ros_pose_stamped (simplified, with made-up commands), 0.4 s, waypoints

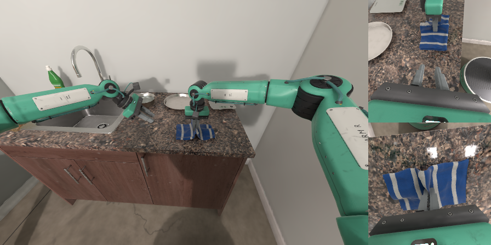R 666 -100 941, 0 2 -100, 5 100 2, 3. L 668 117 1017, 12 -67 -73, -98 5 -20, 26. Camera 143 -5 1381, 79 -6 -61, -7 -100 0
right_pose: {position: {x: 0.6660, y: -0.1004, z: 0.9411}, orientation: {x: 0.023, y: 1.000, z: 0.008, w: 0.001}}
right_gripper: {position: 0.0031}
left_pose: {position: {x: 0.6679, y: 0.1169, z: 1.0174}, orientation: {x: 0.613, y: -0.699, z: 0.313, w: 0.191}}
left_gripper: {position: 0.0263}

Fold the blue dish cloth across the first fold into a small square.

right_pose: {position: {x: 0.6676, y: -0.0616, z: 0.9930}, orientation: {x: 0.023, y: 0.997, z: 0.075, w: 0.001}}
right_gripper: {position: 0.0000}
left_pose: {position: {x: 0.6677, y: 0.1167, z: 1.0173}, orientation: {x: 0.613, y: -0.700, z: 0.313, w: 0.191}}
